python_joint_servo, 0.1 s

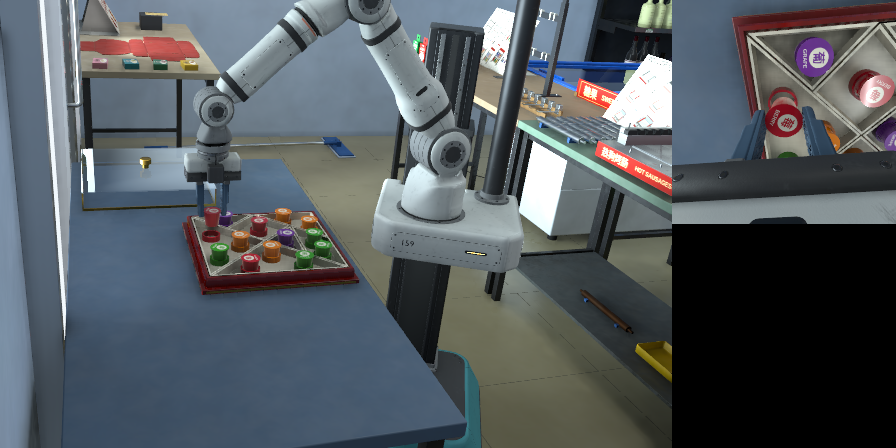R joints 59 31 102 0 48 93, 330 -458 863, -1 0 -100, -46 89 1, 37. Torso joints 415. Base. Camera 1694 -28 1478, -91 -11 -40, -16 98 9
arm.servo_j([1.038, 0.535, 1.784, -0.006, 0.830, 1.630])
arm.gripper.move(0.037)
torso.move(0.415)
base.move(0.000, 0.000, 0.000)

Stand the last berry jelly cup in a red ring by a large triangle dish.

arm.servo_j([1.032, 0.544, 1.783, -0.002, 0.819, 1.633])
arm.gripper.move(0.031)
